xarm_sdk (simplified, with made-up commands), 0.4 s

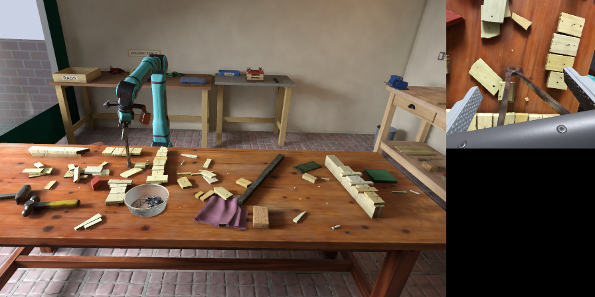R 550 -93 983, -11 -25 -96, -90 -39 21, 110. Base. Camera 1882 379 1543, -90 3 -44, 2 100 4
arm.set_servo_cartesian([550.4, -92.7, 983.1, 167.9, -10.6, -64.3])
arm.set_gripper_position(850)
base.move(0.0, 0.0, 0.0)

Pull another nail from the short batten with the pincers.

arm.set_servo_cartesian([565.2, -95.2, 978.0, 175.5, -11.3, -39.0])
